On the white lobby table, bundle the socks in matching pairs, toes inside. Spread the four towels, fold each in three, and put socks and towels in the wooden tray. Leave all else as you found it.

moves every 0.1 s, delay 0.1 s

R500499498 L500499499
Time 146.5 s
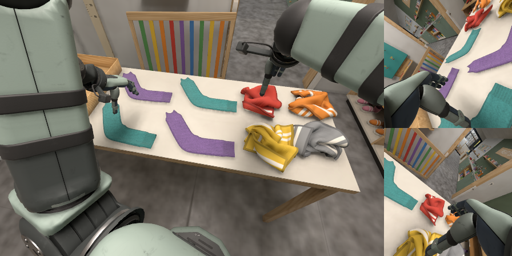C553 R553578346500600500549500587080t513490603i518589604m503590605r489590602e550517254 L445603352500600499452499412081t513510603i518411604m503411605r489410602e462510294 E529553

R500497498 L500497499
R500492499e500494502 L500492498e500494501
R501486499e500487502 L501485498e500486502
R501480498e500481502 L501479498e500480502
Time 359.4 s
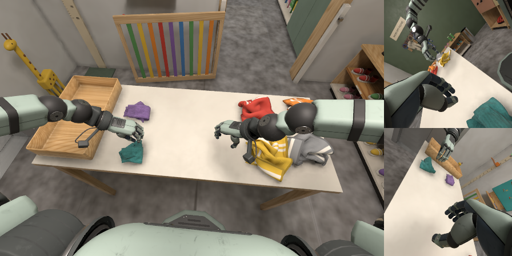C558 R530637319500600500424500565048t513509604i517569605m503570605r489570602e606553279 L448643323518598500402518501006t513470604i518452605m503451606r489451602e386557278 E505558

hold
hold
hold
R510505496503505497500t500501500i500499500r500499500
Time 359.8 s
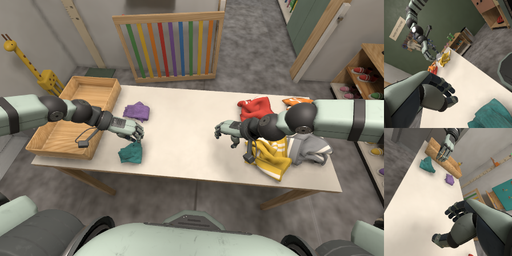C558 R530638319500600500424500565048t513509604i517569605m503570605r489570602e605553279 L447643323518598500402518501006t513470604i518452605m503451606r489451602e385557278 E505558

R521512492506511493500t500505500i500495500m500496500r500495500
R527515490507513492500m500492500
R526515491506513492500t500505500i500495500r500495500
R526515492506513491500t500504500i500495500r500495500
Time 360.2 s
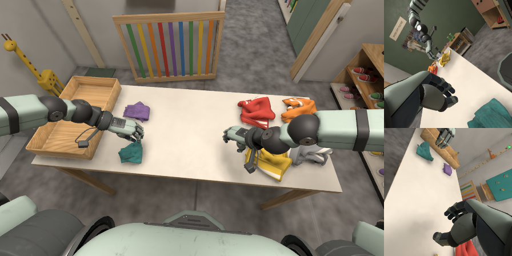C558 R539642317509599507435501576039t513513604i517565605m503565605r489566602e607555278 L447643323518598500402518501006t513470604i518452605m503451606r489451602e385557278 E505558

R525515492507513491500t500504500i500495500m500496500r500495500
R525515491507513491500t500504500
R524515491506512492500t500499500i501500500m500501500
R519514495504508495500t500506499i500497499m500499500
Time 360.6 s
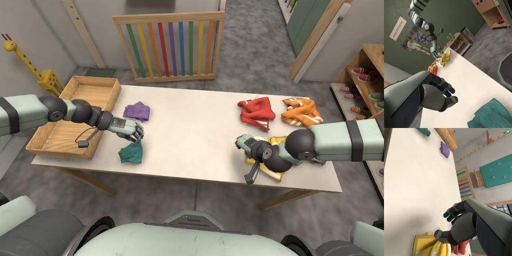C558 R550649314524596513450501587030t513517604i517560605m503560605r489561602e606557279 L447643323518598500402518501006t513470604i518452605m503451606r489451602e385557278 E505558

R512515497t500501500i500499500
R509515499t500502500m500500501e514520489
R509515499t501508499i500496500m500498500
R508515499t500501500i500500501m500500501
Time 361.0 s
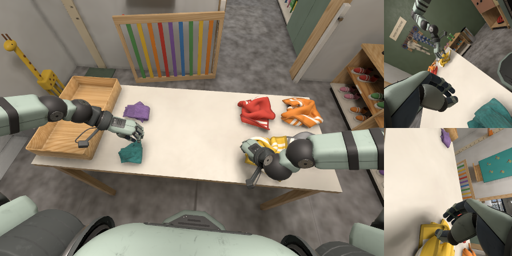C558 R555655313527595514454500589028t513519604i518559605m503560605r489561602e609563278 L447643323518598500402518501006t513470604i518452605m503451606r489451602e385557278 E505558

R507514499t500499500i500501500m500499500
R505508499t499496501
R502502499
hold
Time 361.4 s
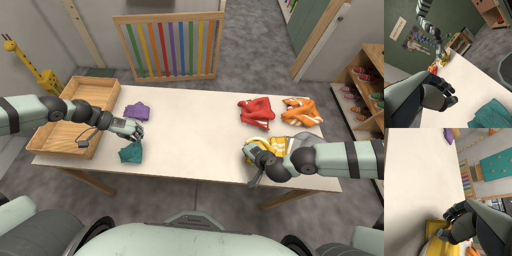C558 R557660313527595514454500589027t513520604i518559605m503559605r489561602e612569274 L447643323518598500402518501006t513470604i518452605m503451606r489451602e385557278 E505558

hold
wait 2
R499500499
hold
hold
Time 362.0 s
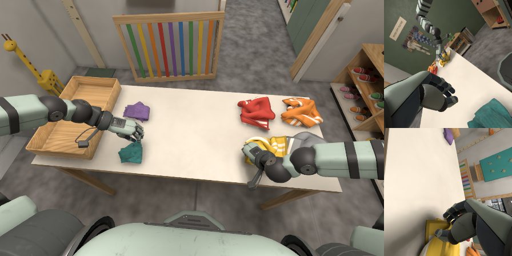C558 R557660313527595514454500589028t512519605i518559605m503559605r489561602e612569274 L447643323518598500402518501006t513470604i518452605m503451606r489451602e385557278 E505558

hold
R500504499501500501500
R501509499502499501500
R502512498503499501500
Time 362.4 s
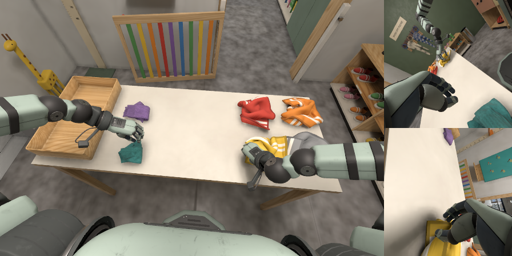C558 R557661313527595515454499589028t512519605i518559605m503559605r489561602e613570274 L447643323518598500402518501006t513470604i518452605m503451606r489451602e385557278 E505558

R502511498503499501500
R502511499503499502500
R502511499503499502500
R501509499
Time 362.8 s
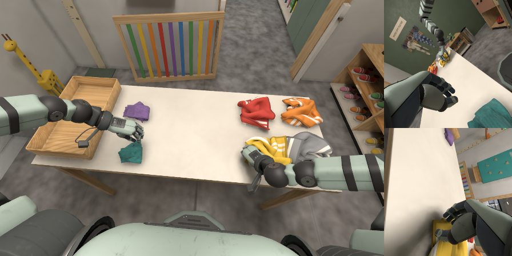C558 R557667313525595519452495588028t512519605i518559605m503559605r489561602e614576271 L447643323518598500402518501006t513470604i518452605m503451606r489451602e385557278 E505558

R501507499501500500500
R500507499
R500506499
R500504499
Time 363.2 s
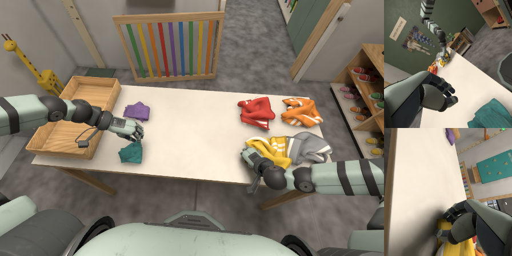C558 R558670313524595520452494588028t512519605i518559605m503559605r489561602e614580271 L447643323518598500402518501006t513470604i518452605m503451606r489451602e385557278 E505558

hold
Rm500501500
Rt501500500
Rt501503500i500499500m500498500r500499500
Rt501505500i500496500m500495500r500496500
hold
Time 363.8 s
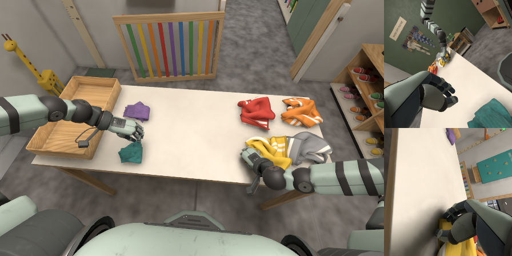C558 R558670313524595520452494588025t512520605i518558605m503558605r489560602e614580272 L447643323518598500402518501006t513470604i518452605m503451606r489451602e385557278 E505558

Rt501506500i500496500m500495500r500496500
Rt501505500i500496500m500495500r500496500
Rt501505500i500496500m500495500r500496500
Rt501505500i500496500m500495500r500496500
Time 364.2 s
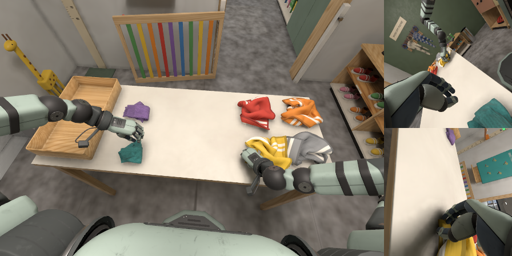C558 R558670313524595520452494588016t512524605i518554605m503553605r489555602e614580272 L447643323518598500402518501006t513470604i518452605m503451606r489451602e385557278 E505558

Rt501506500i500496500m500495500r500496500
Rt501506500i500496500m500495500r500496500
Rt501506500i500495500m500494500r500495500
Rt500506500i500495500m500494500r500495500
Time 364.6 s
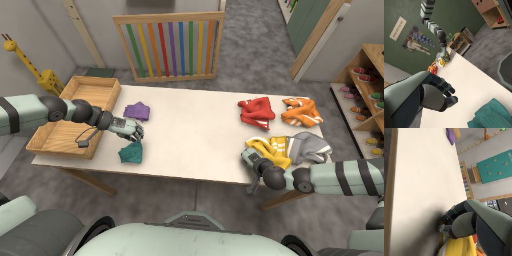C558 R558670313524595520452493588006t512530605i518549605m503548606r489550602e614580272 L447643323518598500402518501006t513470604i518452605m503451606r489451602e385557278 E505558

Rt500507499i500495500m500494499r500495500
Rt500508499i500494500m500493499r500495500
Rt501509499i500494499m500497499r500495500
Rt501505499i500493498m501498499r500495500
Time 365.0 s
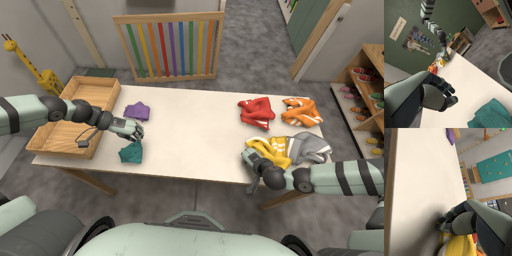C558 R558670313524595521452493588001t512531606i518545606m503544607r489545602e614580272 L447643323518598500402518501006t513470604i518452605m503451606r489451602e385557278 E505558

Rt501512497m501495498r500494500
Rt502524491i499487495m501490496
Rt504535484i498482491m501487494
Rt504537482i496481491m502487493
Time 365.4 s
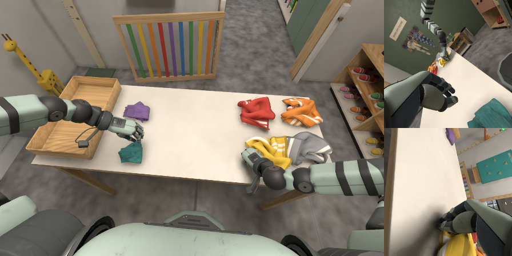C558 R558670313524595521452493588000t512533606i520541605m502544607r489539602e614580272 L447643323518598500402518501006t513470604i518452605m503451606r489451602e385557278 E505558

Ri497487493
Ri498485492
Rt506525486
hold
Ri498485492m503490495
